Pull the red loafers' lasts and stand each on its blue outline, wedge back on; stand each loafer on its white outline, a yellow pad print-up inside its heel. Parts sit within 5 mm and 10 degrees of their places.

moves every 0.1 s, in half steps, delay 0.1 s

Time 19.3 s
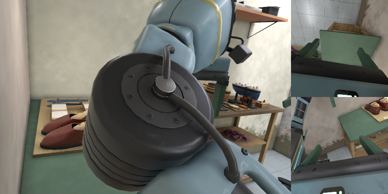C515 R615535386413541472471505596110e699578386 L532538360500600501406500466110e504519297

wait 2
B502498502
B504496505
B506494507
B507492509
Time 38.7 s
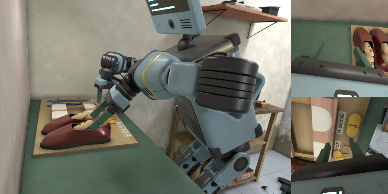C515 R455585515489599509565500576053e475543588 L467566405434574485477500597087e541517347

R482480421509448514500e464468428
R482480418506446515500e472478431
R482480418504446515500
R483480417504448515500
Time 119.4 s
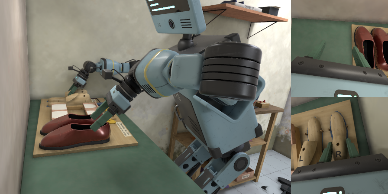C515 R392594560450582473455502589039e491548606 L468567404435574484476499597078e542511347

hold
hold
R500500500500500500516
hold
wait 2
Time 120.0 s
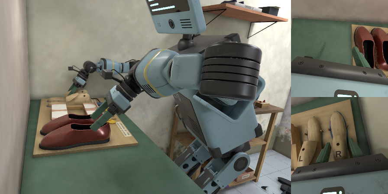C515 R392594560450582473455502589055e491548606 L468567404435574484476499597078e542511347

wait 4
R500490500
R500476500
R502456497e499478504
R504442491500500500532
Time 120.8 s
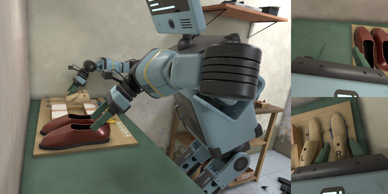C515 R392592560450582473455502589055e491547606 L468567404435574484476499597078e542511347

R515444471
R527456448
R538472426
R546484412
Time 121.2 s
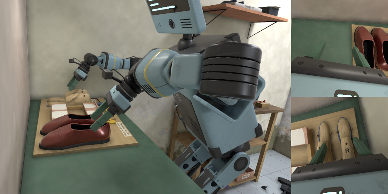C515 R395581554450582473455502589084e490543606 L468567404435574484476499597078e542511347

R551494406500502500500
R551498406
R550500407
R550500407500500500500e475504473
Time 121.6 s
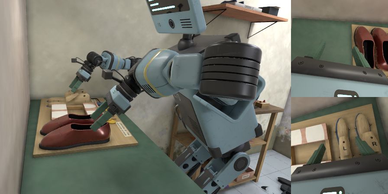C515 R406579535449582474456502590087e488544604 L468567404435574484476499597078e542511347

R551500406e470502467
R550498405
R550498405500500500500
R551500406
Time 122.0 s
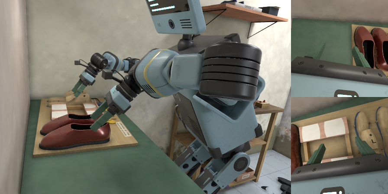C515 R417579515449582474456502590087e482545597 L468567404435574484476499597078e542512347

R551502406
R551500406500500500500
R551500406e462502424
R551500406500502500500
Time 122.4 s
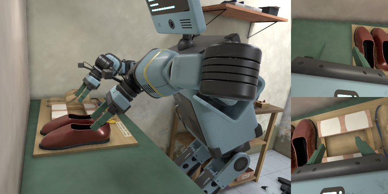C515 R428579495449582474457501590087e474548583 L468567404435574484476499597078e542511347

R550500407
R550500407
R551500406
R551500406
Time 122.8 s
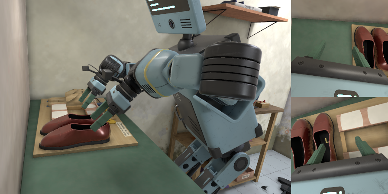C515 R439579475449582475457501590087e467549565 L468567404435575484475499597078e542511347

R551500406
R551500406500502500500e495494398
R549500409
R546500417
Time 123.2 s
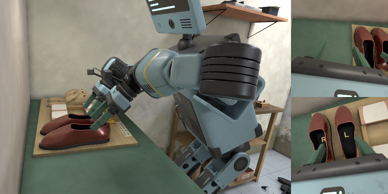C515 R450579455449582475458501591087e465550543 L468567404435575484475500597078e542511347

R536502437
R524502458
R511500478
hold
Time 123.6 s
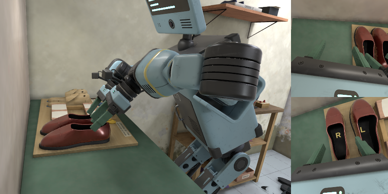C515 R458579441448582476458501591087e466549528 L468567404435574484476499597078e542511347

hold
hold
R494512498502498501500
R486526495
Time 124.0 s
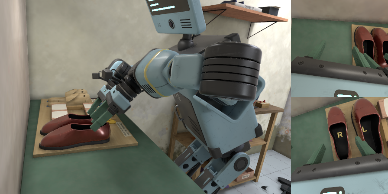C515 R458579440448582475458501591087e467549527 L468567404435574484476499597078e542511347

R479544491
R474554491500498500500
R476556492
R480552493
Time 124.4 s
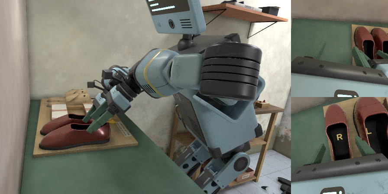C515 R454589439448582475457500590087e467553527 L468567404435574484476499597078e542511347

R485538494
R491526496
hold
R498502499
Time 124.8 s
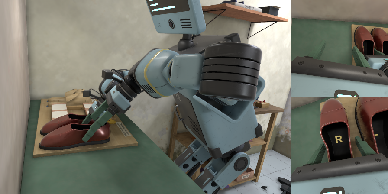C515 R451596437449582475457500590087e469557527 L468567404435574484476499597078e542511347

hold
R500500500500500500494
hold
hold
R500500500500500500494
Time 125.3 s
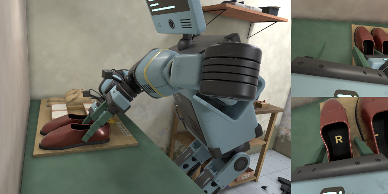C515 R451596437448582475457500590081e469557527 L468567404435574484476499597078e542511347

hold
R500500500500500500494
hold
R500500500500500500494
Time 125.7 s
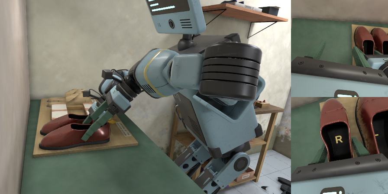C515 R451596437448582475457500590069e469557527 L468567404435574484476499597078e542511347

hold
R500500500500500500494
hold
R500500500500500500494
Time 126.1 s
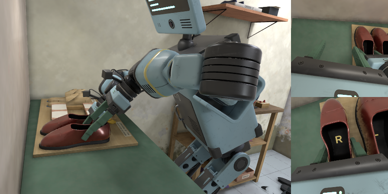C515 R451596437448582475457500590061e469557527 L468567404435574484476499597078e542511347

hold
R500500500500500500494
hold
R500500500500500500494
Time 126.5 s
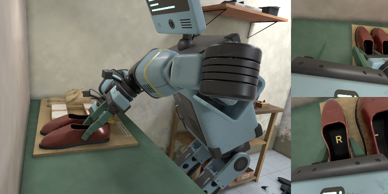C515 R451596437448582475457500590055e469557527 L468567404435574484476499597078e542511347

hold
hold
R500500500500500500494
R500500500500500500494
hold
R500500500500500500504
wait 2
R500494500
R499484502
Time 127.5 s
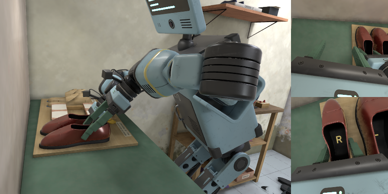C515 R451596437448582475457500590052e469557527 L468567404435574484476499597078e542511347

R496464505
R494446511
R494428518
R491420526
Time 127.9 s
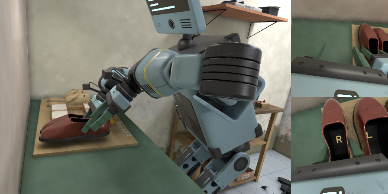C515 R450588439449582475457500590052e468554528 L468567404435574484476499597078e542511347

R484422538
R476432552
R472452564
R469470574e492482574
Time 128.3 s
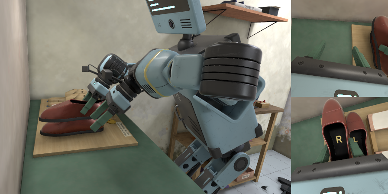C515 R446573448449582475457500590052e465547535 L468567404435574484476499597078e542511347

R464486583
R461492588499502502500
R459502594
R459506597
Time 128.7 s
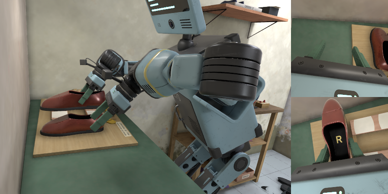C515 R438570466448582475457501590052e464545552 L468567404435574484476499597078e542512347

R460512595
R460514593502502501500
R459516594e530500583
R460518595500502500500e536498585
